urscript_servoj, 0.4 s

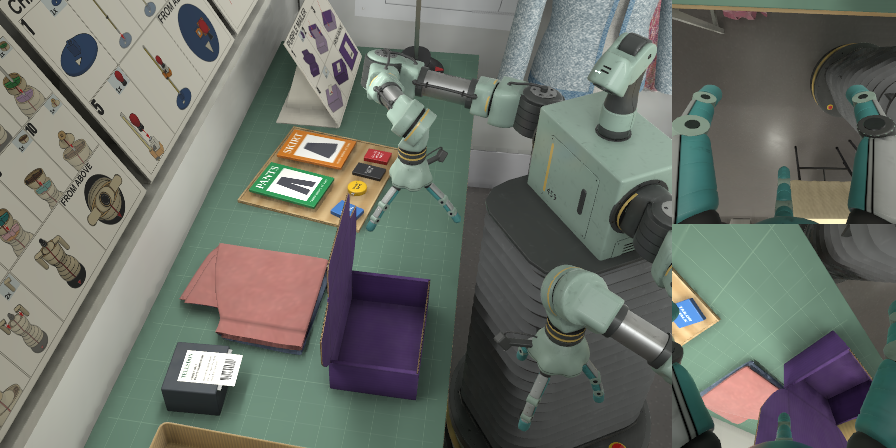R joints 96 47 -81 131 -119 119 149, 367 -188 166, 1 1 -100, 24 97 1, 142, tips 0 -109 127, 95 55 129, -95 55 129. L joints 97 71 -74 120 -129 139 -91, 371 367 212, 0 0 -100, 0 -100 0, 142, tips 0 82 147, 71 -41 147, -71 -41 147. Torso joints 255. Base. Camera 961 969 1286, -25 -70 -67, -93 36 -2
servoj([1.6692, 0.8176, -1.4091, 2.2892, -2.0849, 2.0840, 2.5938]) # right
rq_move(0) # right
set_thumb([0.000, -0.109, 0.127]) # right
set_index([0.095, 0.055, 0.129]) # right
set_middle([-0.095, 0.055, 0.129]) # right
servoj([1.6874, 1.2450, -1.2832, 2.1016, -2.2528, 2.4197, -1.5936]) # left
rq_move(0) # left
set_thumb([0.000, 0.082, 0.147]) # left
set_index([0.071, -0.041, 0.147]) # left
set_middle([-0.071, -0.041, 0.147]) # left
set_torso([0.255])
set_base([0.000, 0.000, 0.0000])

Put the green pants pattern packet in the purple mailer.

servoj([1.6396, 1.1491, -1.4657, 2.2424, -2.1342, 2.0542, 2.3682]) # right
set_index([0.096, 0.056, 0.128]) # right
set_middle([-0.096, 0.056, 0.128]) # right
servoj([1.6874, 1.2438, -1.2843, 2.1002, -2.2541, 2.4200, -1.5943]) # left
set_base([0.000, 0.000, 0.0003])
